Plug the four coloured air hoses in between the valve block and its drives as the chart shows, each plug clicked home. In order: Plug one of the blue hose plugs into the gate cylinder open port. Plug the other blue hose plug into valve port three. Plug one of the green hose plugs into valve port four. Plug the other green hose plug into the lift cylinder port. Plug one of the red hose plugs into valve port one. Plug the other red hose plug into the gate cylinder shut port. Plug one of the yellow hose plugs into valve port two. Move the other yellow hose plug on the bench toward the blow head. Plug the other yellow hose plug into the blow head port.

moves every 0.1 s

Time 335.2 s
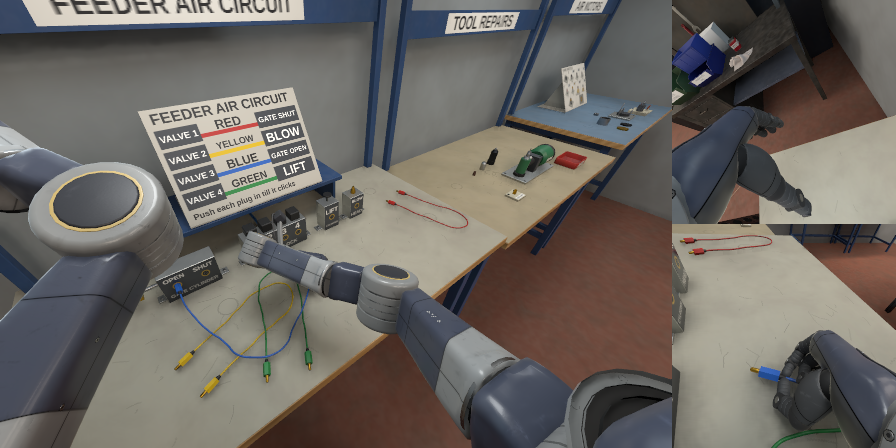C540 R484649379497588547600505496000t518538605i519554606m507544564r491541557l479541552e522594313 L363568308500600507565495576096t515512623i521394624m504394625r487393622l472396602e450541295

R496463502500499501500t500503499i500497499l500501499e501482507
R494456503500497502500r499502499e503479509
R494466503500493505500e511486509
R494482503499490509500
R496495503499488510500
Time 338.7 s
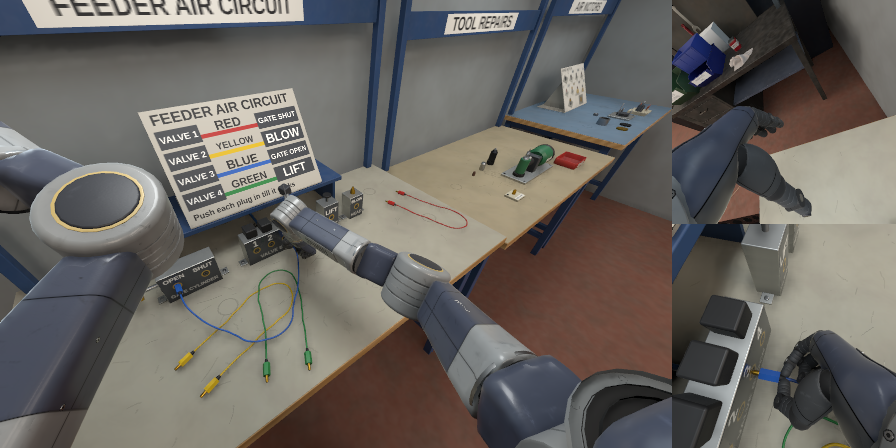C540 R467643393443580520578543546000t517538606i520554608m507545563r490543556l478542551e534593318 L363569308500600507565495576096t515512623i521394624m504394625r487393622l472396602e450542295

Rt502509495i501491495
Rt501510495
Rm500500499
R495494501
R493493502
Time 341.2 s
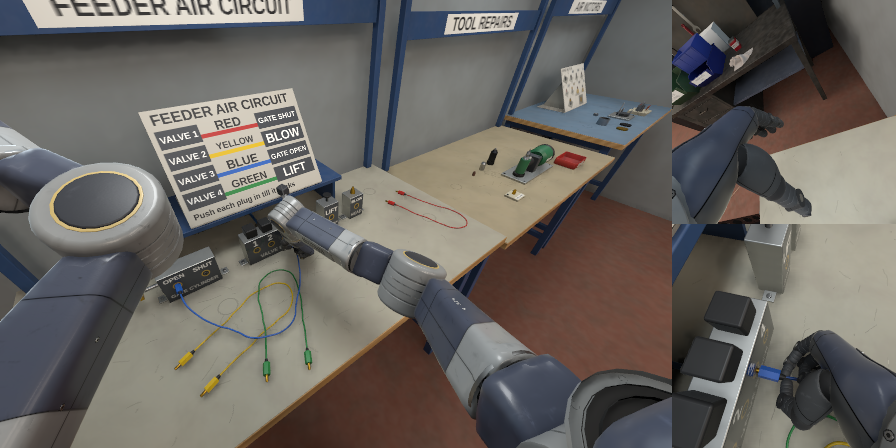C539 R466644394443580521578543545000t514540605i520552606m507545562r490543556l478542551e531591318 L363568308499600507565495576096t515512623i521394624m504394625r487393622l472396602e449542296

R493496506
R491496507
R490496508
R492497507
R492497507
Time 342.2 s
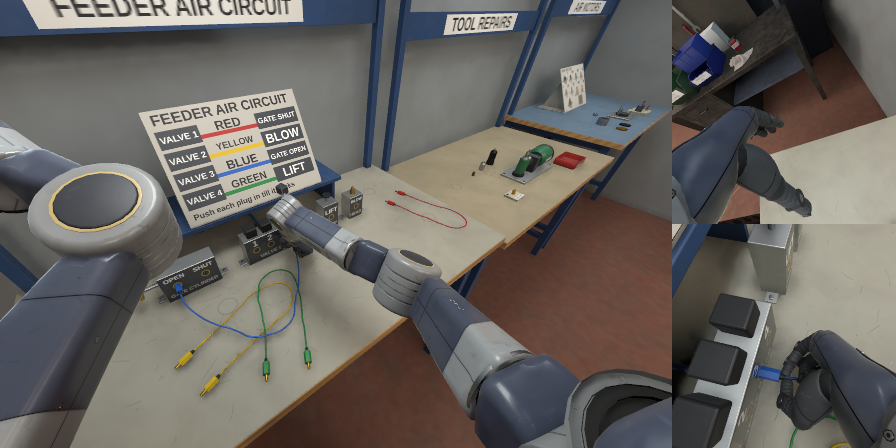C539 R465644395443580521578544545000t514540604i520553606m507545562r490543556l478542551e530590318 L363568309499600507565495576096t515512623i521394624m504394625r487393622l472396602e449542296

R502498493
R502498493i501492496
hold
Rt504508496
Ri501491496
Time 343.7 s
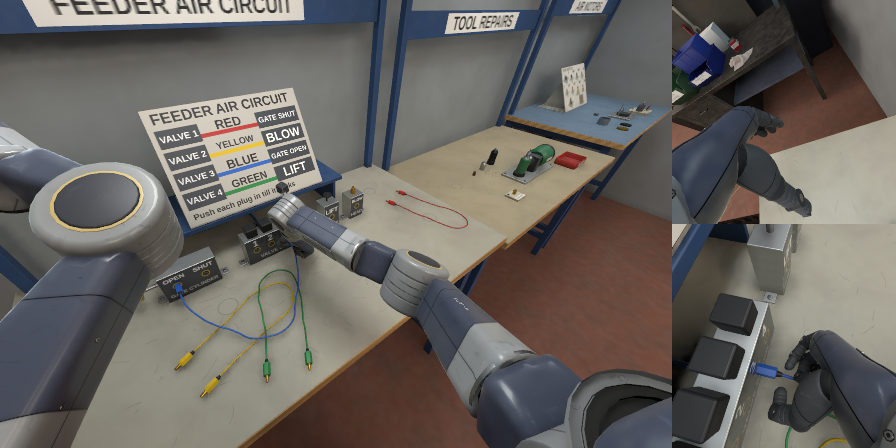C540 R466641392443580520577543546014t517527607i517568608m506543574r490541564l479539559e534591318 L363569308500600507565495576096t515512623i521394624m504394625r487393622l472396602e450541295

R511476483500495500500r500499501
R512477480501490499500r500499501e527500503
R510482480501484498500
R507489482501482498500
R505495484502481498500
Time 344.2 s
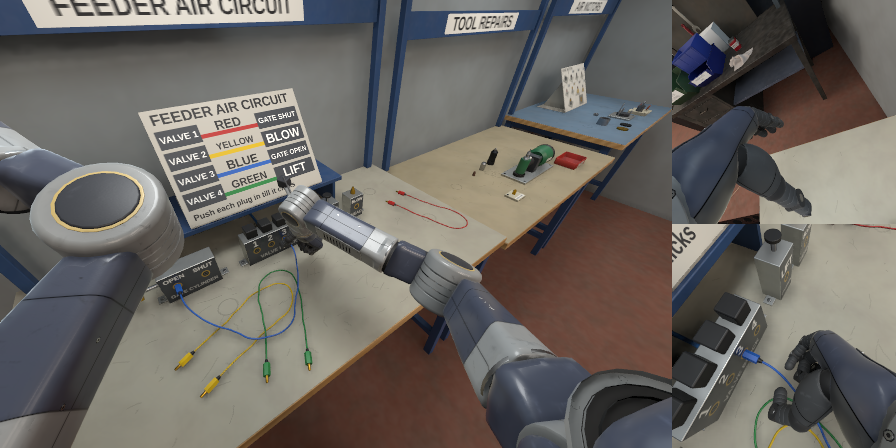C540 R471632382442581509567541562014t517526607i517568608m506544575r490540566l479539559e548593319 L363569308500600507565495576096t515512623i521394624m504394625r487393622l472396602e450542295

R504497485502481498500
R503496486502481499500
R503496486502482499500
R504497486502482499500e515500499
R504497486502481499500
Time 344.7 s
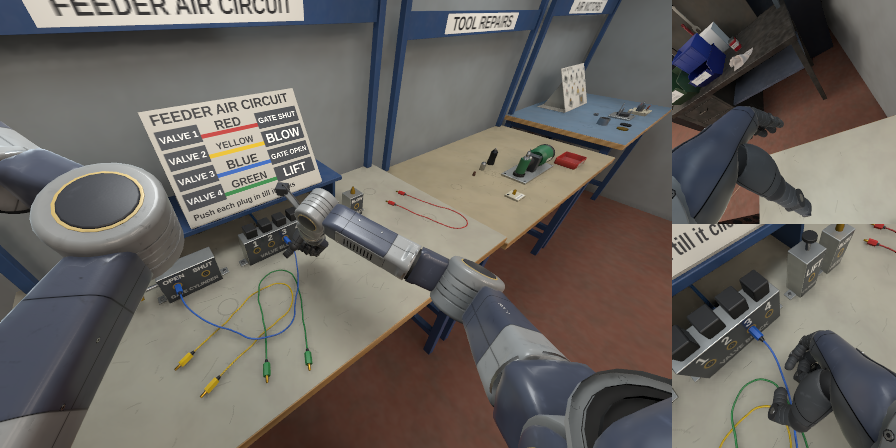C540 R472630374444582492542536583014t517526607i517568608m506544575r490540566l479539559e557595317 L363569308500600507565495576096t515512623i521394624m504394625r487393622l472396602e450542295

R503496486502481499500
R503496486502482499500
R503497485503482500500
R503497485503482500500
R503497486502482500500
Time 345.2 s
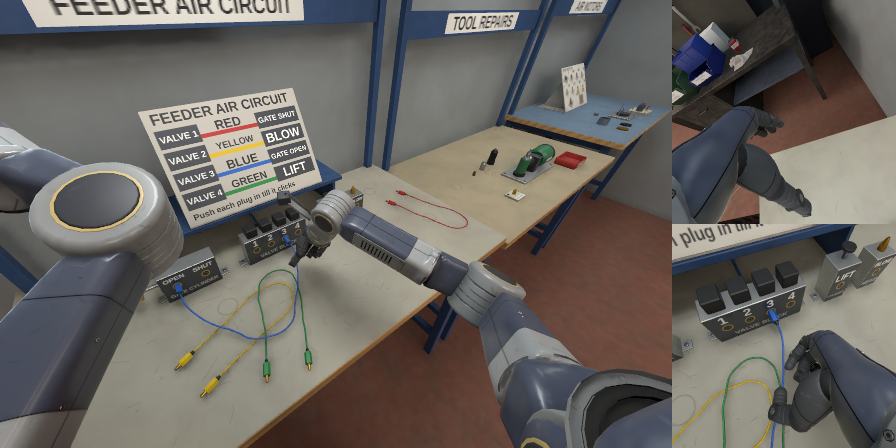C540 R474628366451584478511531594014t517526607i517568608m506544575r490540566l479539559e564597315 L363568308500600507565495576096t515512623i521394624m504394625r487393622l472396602e450542295

R503496486502481500500e510498498
R503496485503481500500
R503496485503482500500
R503497485502482501500
R503498486502482501500
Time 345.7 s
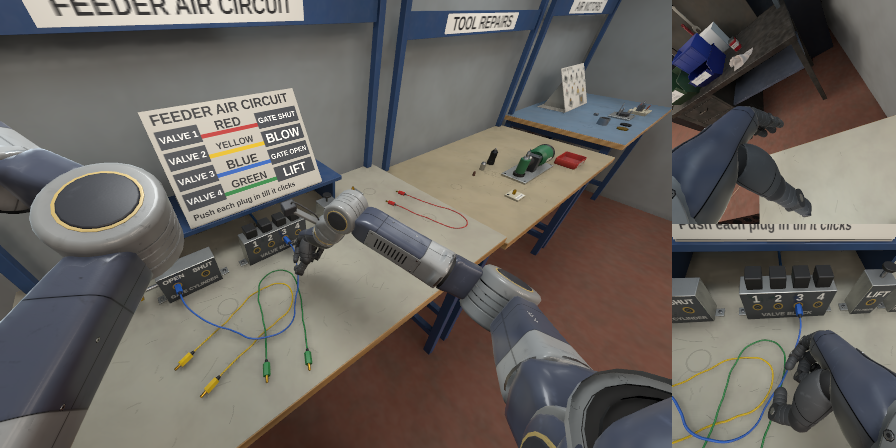C540 R476627358460585466477527594014t517526607i517568608m506544575r490540566l479539559e569598313 L363569308500600507565495576096t515512623i521394624m504394625r487393622l472396602e450542295

R503499486502482501500
R502499485502481501500
R503499485502481501500e504500499
R503499485502482501500e504499499
R503499485502482502500
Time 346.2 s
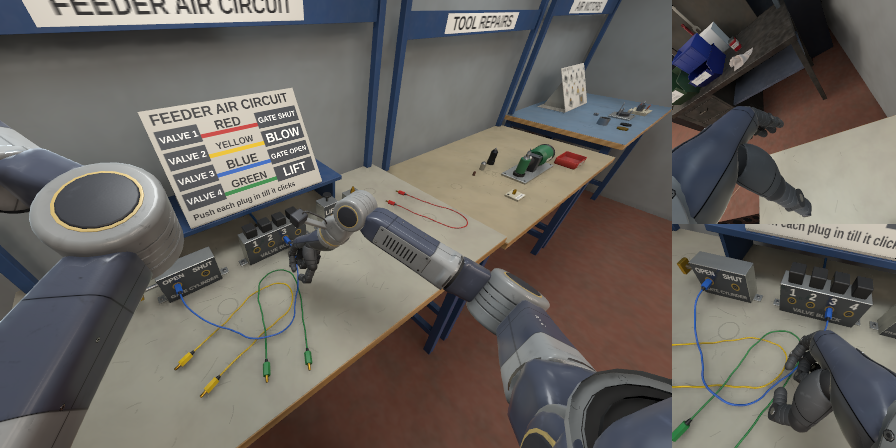C540 R478627350472586458446522581014t517526607i517568608m506544575r490540566l479539559e572598312 L363569308500600507565495576096t515512623i521394624m504394625r487393622l472396602e450542295

R502499484502481502500
R502499485502482502500
R502499485502482502500
R503500485502482502500
R503500484501481502500
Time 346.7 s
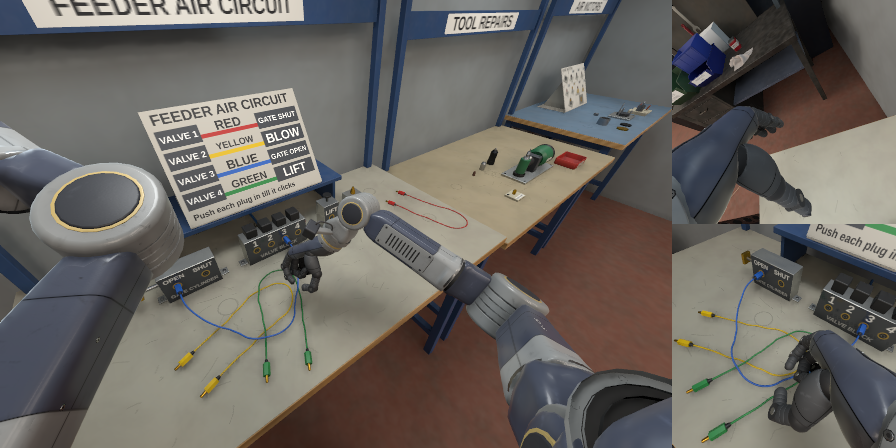C540 R479627342485587454420517558014t517526607i517568608m506544575r490540566l479539559e572600311 L363569308500600507565495576096t515512623i521394624m504394625r487393622l472396602e450542295

R502499484501481502500
R502499484501482502500e496498503
R502499484501482502500e496497503
R503499485501481503500e494498503
R503500484500481503500
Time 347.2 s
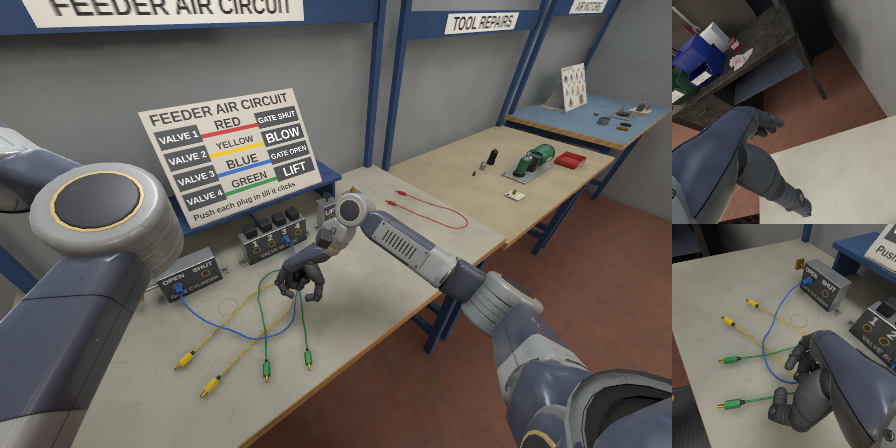C540 R481627334498588453404512527014t517526607i517568608m506544575r490540566l479539559e570600312 L363569308499600507565495576096t515512623i521394624m504394625r487393622l472396602e450542295

R503502484500482502500
R502504484500482502500
R502513485500482503500
R502523485500483503500
R502530487500486502500
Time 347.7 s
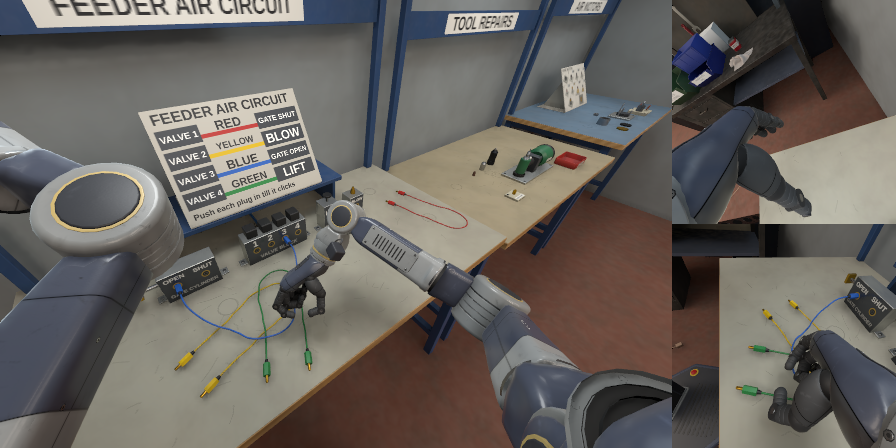C540 R482633326509588454400507493014t517526607i517568608m506544575r490540566l479539559e565603311 L363569308500600507565495576096t515512623i521394624m504394625r487393622l472396602e450542295

R502532490500489501500e494508497
R502527493500492501500
R501519495500495501500
R500510497
hold
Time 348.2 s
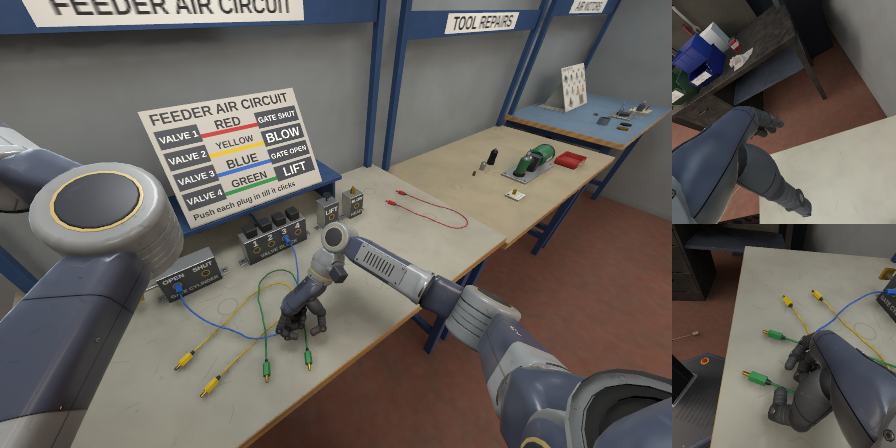C540 R483645323514588455402505480014t517526607i517568608m506544575r490540566l479539559e563606310 L363568308500600507565495576096t515512623i521394624m504394625r487393622l472396602e450542295

hold
R501499499
hold
R501502496
R501505493500501500500
R502509491
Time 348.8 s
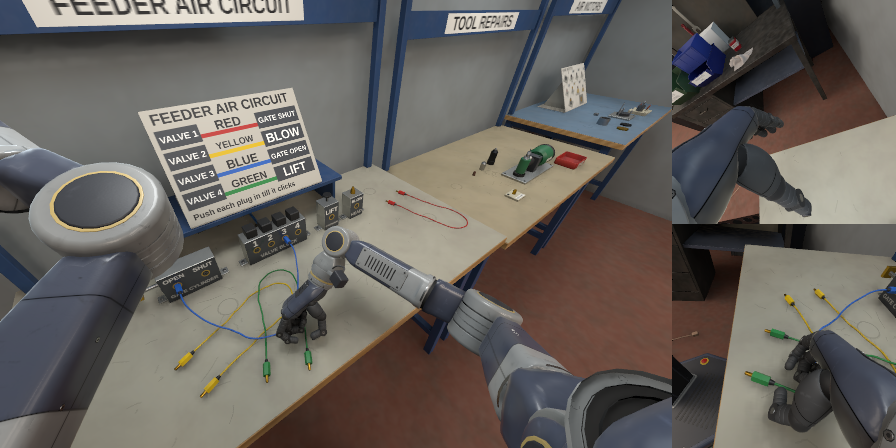C540 R483647321513588455402505481014t517526607i517568608m506544575r490540566l479539559e564608309 L363568308500600507565495576096t515512623i521394624m504394625r487393622l472396602e450542295

R502512490500501500500
R502512490500501500500
R501511493
R501509496
R501506498
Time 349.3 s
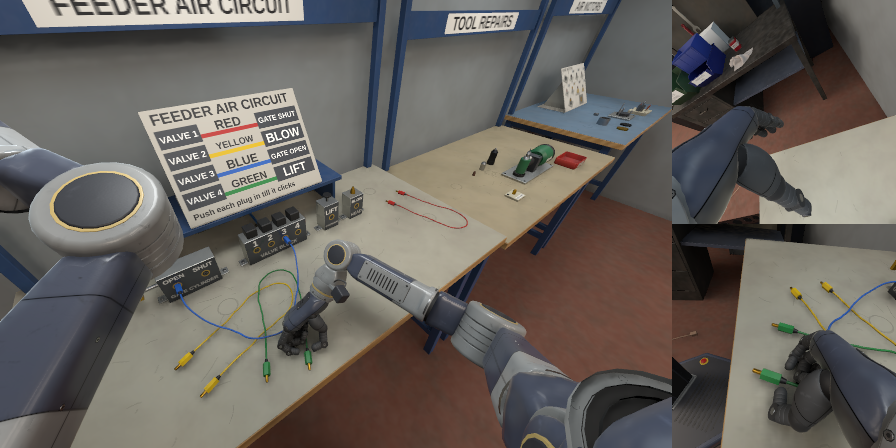C540 R484653318513588455402505482014t517526607i517567607m506544575r490540566l479539559e565611305 L363568308500600507565495576096t515512623i521394624m504394625r487393622l472396602e449542295

R501504498
hold
hold
Rt500504500i500498502
Rt500505500i500497502
hold
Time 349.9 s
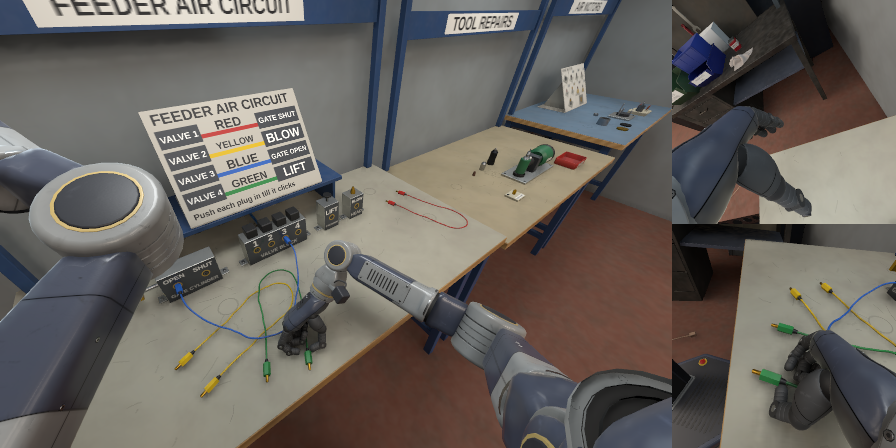C540 R483653318512589455402504482009t517530607i518565607m506544575r490540566l479539559e566612305 L363569308500600507565495576096t515512623i521394624m504394625r487393622l472396602e450542295

Rt500503500i500496501
Ri500496501
Rt500502500i500496501
Rt500502500i500496501
Rt500502500i500496501
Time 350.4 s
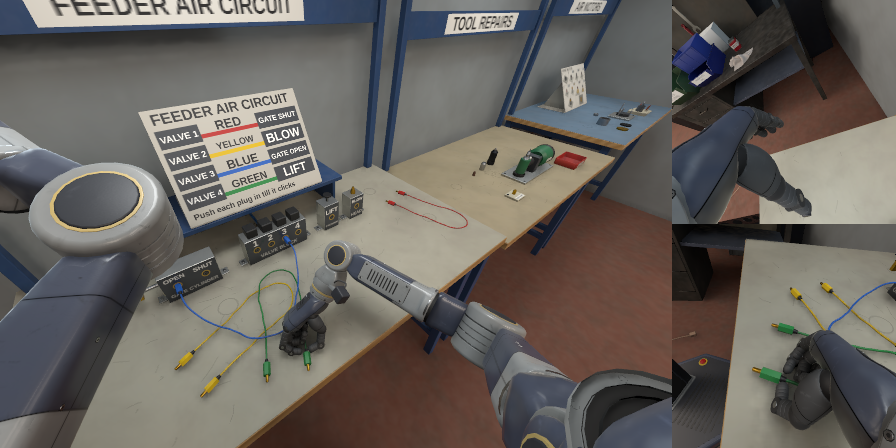C540 R483653318512588455402504482003t517534607i518561607m506544575r490540566l479539559e565612305 L363569308500600507565495576096t515512623i521394624m504394625r487393622l472396602e450542295

Rt500502500i500496501
Rt500502500i500496501
Rt500502500i500496501
Rt500502500i500496501
R502503499t500498500i500500501
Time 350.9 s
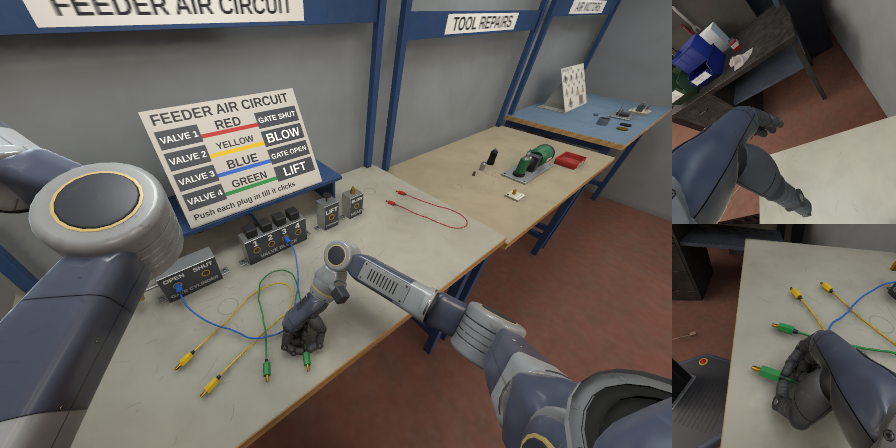C540 R484653318512588455402504482000t518536607i519556607m506544575r490540566l479539559e565612305 L363569308500600507565495576096t515512623i521394624m504394625r487393622l472396602e450542295

Rt500503498i500497499m500500498r500500499
Rt500507496i501493497m500500497r500500497l500500498
Rt501510495i502491496m500500497l501500497
Rm500500497r500500497
Rm500500497r500500497l501501497
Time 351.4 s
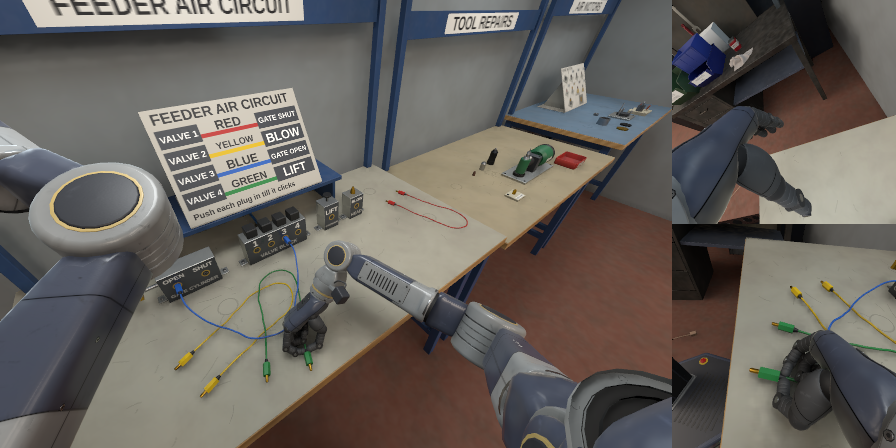C540 R484653318513588455402505482000t518538605i521554606m506544570r490540562l479539556e565612305 L363568308500600507565495576096t515512623i521394624m504394625r487393622l472396602e449542295

Rt501508496m500500497
Ri500492496m500500497r500500497l500500498
Rm500500497r500501497l500500498
R501500499
R501496501m501500497r500501498l500501498
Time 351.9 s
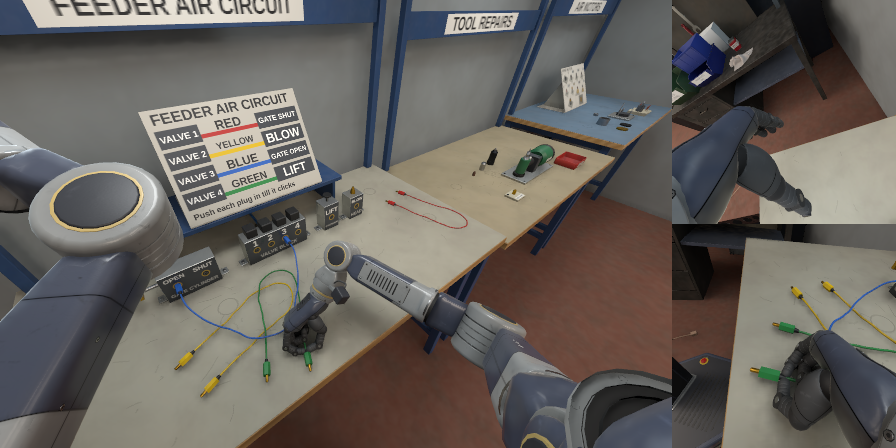C539 R484653318513588455402505482000t518538605i519554606m506544566r490541558l479540553e565612305 L363568308500600507565495576096t515512623i521394624m504394625r487393622l472396602e449542295

R501489502
R500478503t501506498i501495498m500501497r500501498e501488509
R500468504500501500500t500503499i500497499l500501499
R500459508500504499500r500501499
R500456512500508499500t501504498r499502499
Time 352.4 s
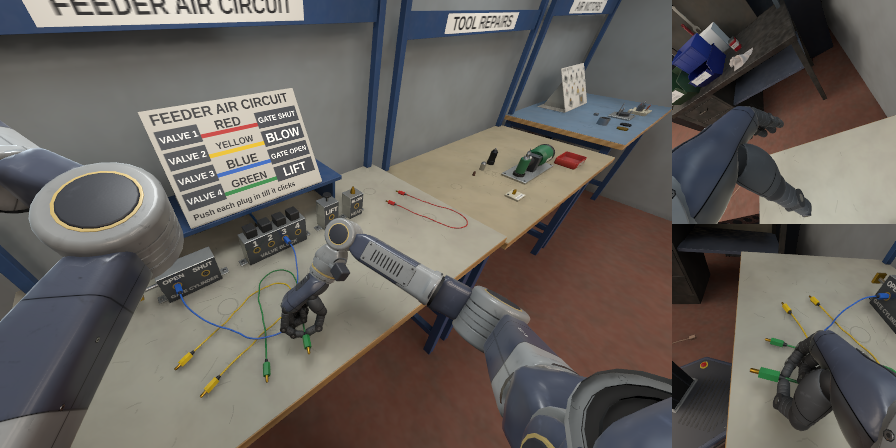C540 R484637322512588455401506486000t517537606i519554607m506545563r490542556l478541551e566606309 L363568308500600507565495576096t515512623i521394624m504394625r487393622l472396602e450542295

R500468516500513498500
R501484516500516497500
R501495516500518497500e509496499
R501500515500518498500e510498498
R501501514500518498500
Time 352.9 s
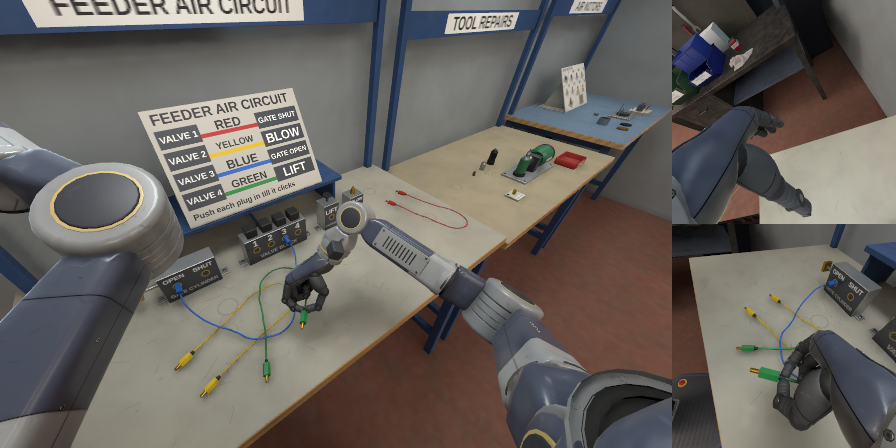C540 R484631330501588452402510517000t517537606i519554607m506545562r489543556l478542551e570602310 L363568308500600507565495576096t515512623i521394624m504394625r487393622l472396602e449541295

R501501515500519497500
R501500514500518497500
R501501514500518498500
R501501514499518498500
R501501514499518498500
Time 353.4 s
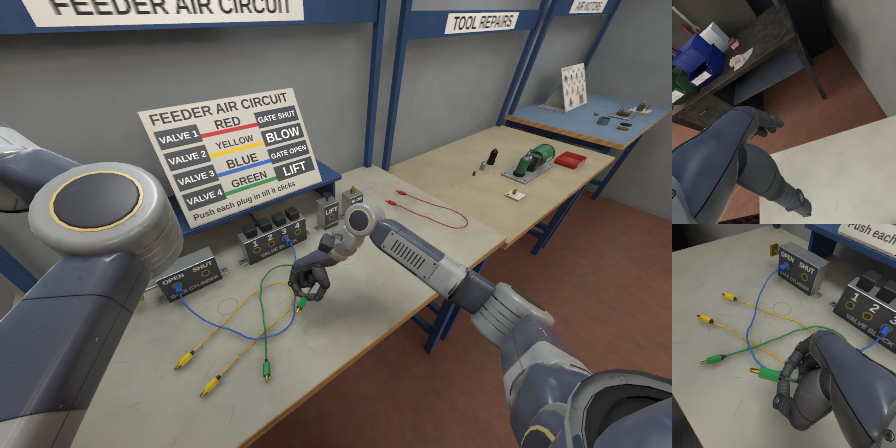C540 R484631339489587453414516549000t517537606i519554607m506545562r489543556l478542551e574603308 L363568308500600507565495576096t515512623i521394624m504394625r487393622l472396602e449541295

R501500514499518498500
R501500514499518498500
R500501514499518498500e503496501
R500501514498518498500
R501500514498518498500
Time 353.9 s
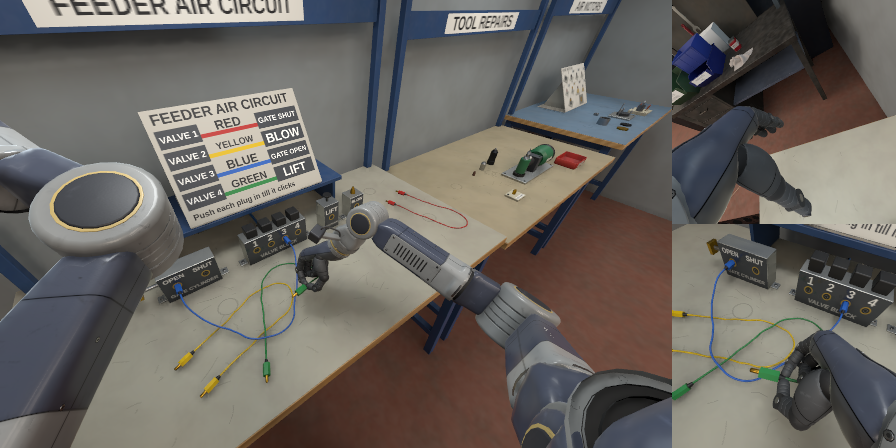C540 R483632348476587456437521575000t517537606i519554607m506545562r489543556l478542551e575603308 L363568308500600507565495576096t515512623i521394624m504394625r487393622l472396602e449542295

R501500514499518498500
R501501514499518498500
R501501513498518499500
R501501513498518499500
R500500514498518499500
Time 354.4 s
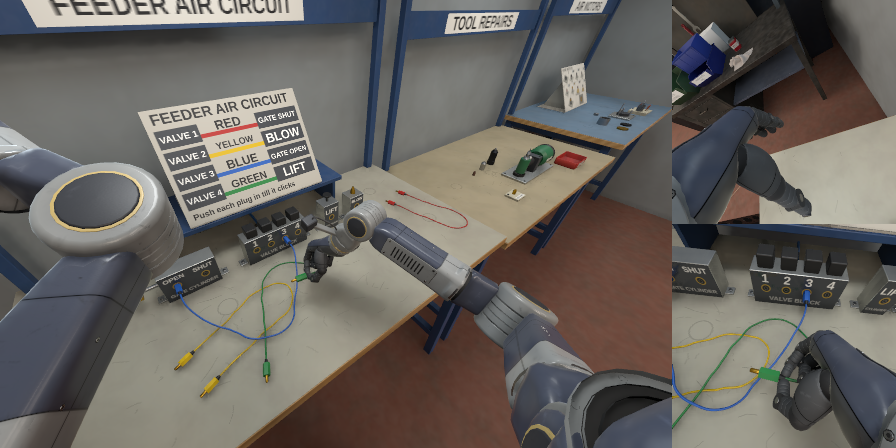C540 R483633356465586463466525591000t517537606i519554607m506545562r489543556l478542551e575603308 L363568308499600507565495576096t515512623i521394624m504394625r487393622l472396602e449542295

R500500514498519499500e495495505
R500501513498519499500
R501501513498518499500
R501501513497518499500
R500500514497518500500
